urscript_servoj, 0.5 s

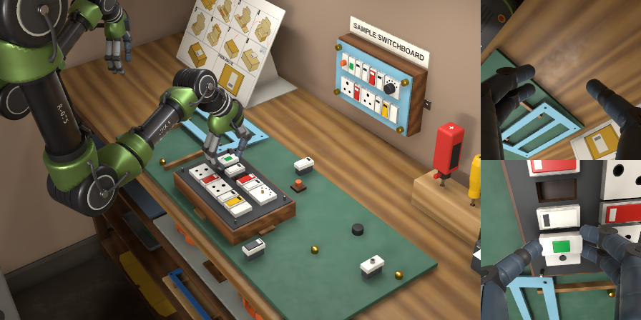R joints -21 0 103 -14 -67 -158, 506 -85 85, -2 -1 -100, -100 -1 2, 39, tips 0 -28 144, 12 28 146, -12 28 146. L joints 19 -2 119 -15 -80 -159, 461 386 166, 0 0 -100, 73 69 0, 56, tips 0 37 146, 12 -36 146, -12 -36 147. Torso joints 739. Base. Camera -131 -1194 1006, 42 69 -59, 83 -55 -6
servoj([-0.3658, 0.0070, 1.7990, -0.2485, -1.1664, -2.7641]) # right
rq_move(177) # right
set_thumb([0.000, -0.028, 0.144]) # right
set_index([0.012, 0.028, 0.146]) # right
set_middle([-0.012, 0.028, 0.146]) # right
servoj([0.3403, -0.0281, 2.0798, -0.2660, -1.4045, -2.7698]) # left
rq_move(142) # left
set_thumb([0.000, 0.037, 0.146]) # left
set_index([0.012, -0.036, 0.146]) # left
set_middle([-0.012, -0.036, 0.147]) # left
set_torso([0.739])
set_base([0.000, 0.000, 0.0000])

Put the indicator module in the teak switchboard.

servoj([-0.3648, 0.0048, 1.7760, -0.2505, -1.1423, -2.7590]) # right
rq_move(167) # right
set_thumb([0.000, -0.031, 0.144]) # right
set_index([0.012, 0.031, 0.146]) # right
set_middle([-0.012, 0.031, 0.146]) # right
servoj([0.3399, -0.0272, 2.0788, -0.2664, -1.4048, -2.7696]) # left
rq_move(141) # left
set_base([0.000, 0.000, 0.0002])
